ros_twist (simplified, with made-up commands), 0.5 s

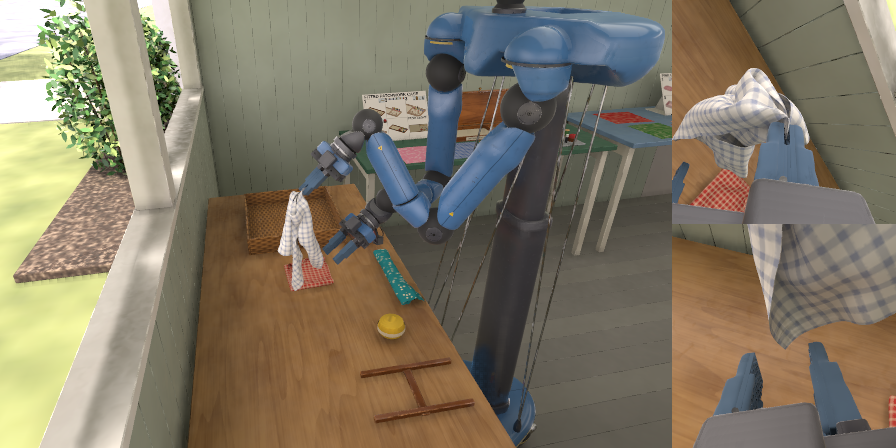R 488 37 238, 81 27 -53, 41 -90 17, 39. L 555 44 449, 72 1 -70, 53 -64 55, 2. Base. Camera 700 1114 929, -18 -86 -48, -98 21 -2

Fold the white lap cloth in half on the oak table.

right_twist: {linear: {x: 0.028, y: 0.007, z: -0.020}, angular: {x: 0.00, y: 0.00, z: 0.00}}
right_gripper: {position: 0.039}
left_twist: {linear: {x: 0.000, y: 0.000, z: 0.000}, angular: {x: 0.00, y: 0.00, z: 0.00}}
left_gripper: {position: 0.004}
cmd_vel: {linear: {x: 0.000, y: 0.000}, angular: {z: 0.000}}
